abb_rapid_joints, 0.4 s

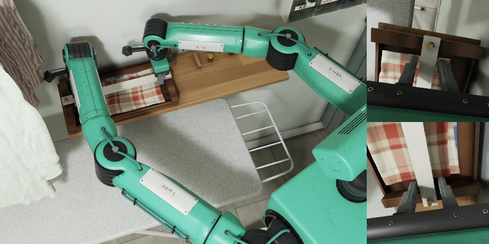R joints 91 -5 -92 43 -88 88 -23, 741 66 1020, 1 1 -100, 94 -34 0, 37. L joints 92 21 -99 40 -95 86 -90, 829 324 1018, 7 21 -98, 94 -33 0, 37. Torso joints 673. Base. Camera -41 532 2311, 40 -29 -87, -59 -81 0
T_ROB_R: MoveAbsJ [90.8,-4.8,-92.0,42.6,-88.1,88.3,-22.9], vmax, fine, tool0;
T_ROB_R: g_MoveTo 37.0;
T_ROB_L: MoveAbsJ [92.5,21.2,-99.2,40.0,-95.1,86.1,-90.1], vmax, fine, tool0;
T_ROB_L: g_MoveTo 36.9;
Set_torso [673.3];
Set_base [0.0,0.0,0.0];

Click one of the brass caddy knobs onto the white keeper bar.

T_ROB_R: MoveAbsJ [94.1,0.5,-90.4,50.7,-87.1,89.2,-16.6], vmax, fine, tool0;
T_ROB_L: MoveAbsJ [95.6,21.6,-96.8,44.5,-92.6,90.0,-84.1], vmax, fine, tool0;
Set_base [0.0,0.1,0.0];
